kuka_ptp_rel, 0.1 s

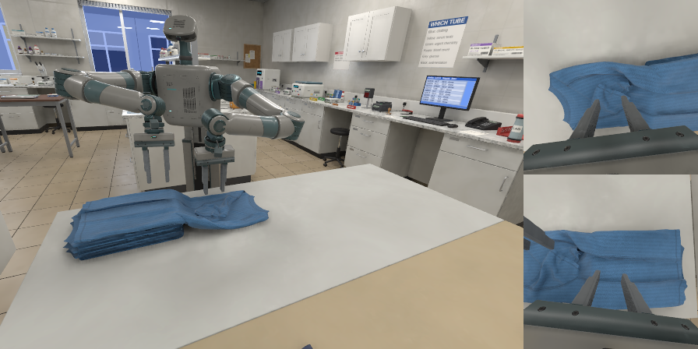R joints 93 4 -100 95 -101 75 -112, 591 118 171, 22 9 -97, 43 -90 1, 50. L joints 64 52 -63 103 -94 101 83, 558 317 141, -14 -10 -99, 58 -82 0, 50. Torso joints 749. Base. Camera 1359 625 555, -91 -15 -38, -18 98 4

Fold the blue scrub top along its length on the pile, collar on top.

R: PTP_REL {A1 -0.18, A2 -1.11, A3 0.00, A4 0.47, A5 0.00, A6 0.23, A7 0.77}
L: PTP_REL {A1 -0.09, A2 -0.17, A3 -0.07, A4 0.03, A5 -0.13, A6 -0.09, A7 0.17}
